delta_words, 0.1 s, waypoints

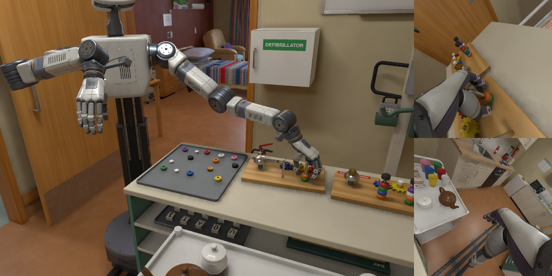R -332 310 874, 0 100 0, 12 0 -99, 96, tips 15 -12 123, 21 106 124, 4 106 125, -13 107 122, -28 104 102. L 371 587 1020, 0 100 0, -85 0 53, 40, tips 15 -19 124, 24 -74 125, 6 -74 125, -10 -41 63, -22 -39 56. Base. Camera 640, -1 39 92, 100 2 0

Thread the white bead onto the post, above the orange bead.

R right 0 L up 3 open 1t499501500i500500500m500500500r500500502l500500502 B500500500
